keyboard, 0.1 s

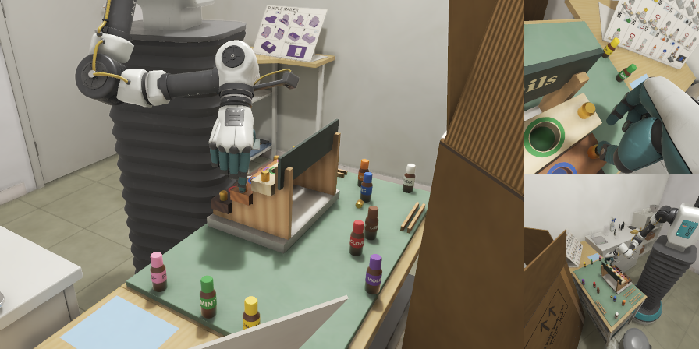R -36 374 748, 1 100 0, -6 1 -100, 11, tips 13 29 124, 15 66 125, 6 43 74, -10 40 66, -22 39 59. Base. Camera 513, 0 43 90, 100 0 0

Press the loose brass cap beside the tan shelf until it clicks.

> r1 z6 thumb 2 -1 0
